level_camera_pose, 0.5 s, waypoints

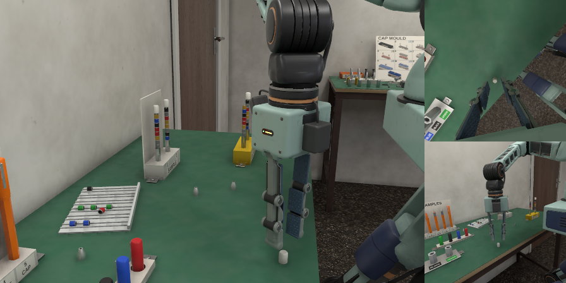R 105 283 506, 0 100 0, 75 0 66, 34. Base. Camera 340, 0 29 96, 100 0 0
R526571376500600500575500566034 B500500500

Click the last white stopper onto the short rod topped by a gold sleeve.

R526578376500600500575500566028
